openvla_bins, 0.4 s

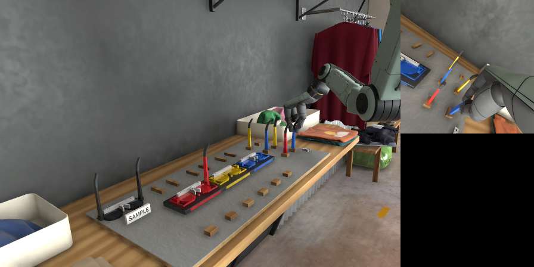R 393 -22 1245, 2 95 31, -67 -21 71, 0, tips 20 40 149, 22 66 151, 8 52 89, -13 49 79. Base. Camera 436, -5 -96 -26

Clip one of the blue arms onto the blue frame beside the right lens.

128 122 127 128 128 128 0 129 138 124 130 118 124 128 128 123 128 128 124 128 128 128
